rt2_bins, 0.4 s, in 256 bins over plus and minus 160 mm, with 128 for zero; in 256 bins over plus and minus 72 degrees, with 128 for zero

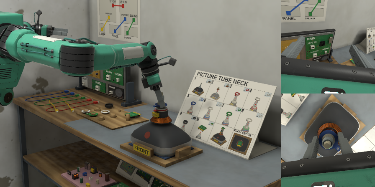R 507 -578 200, 26 -18 -95, -59 -81 -1, 46. L 556 259 398, 85 -52 -10, -52 -85 -2, 110. Base. Camera -538 -1754 637, 61 76 -25, 78 -62 0

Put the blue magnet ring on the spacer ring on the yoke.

0 128 129 122 128 128 128 171 128 128 128 128 128 128 0 128 128 128
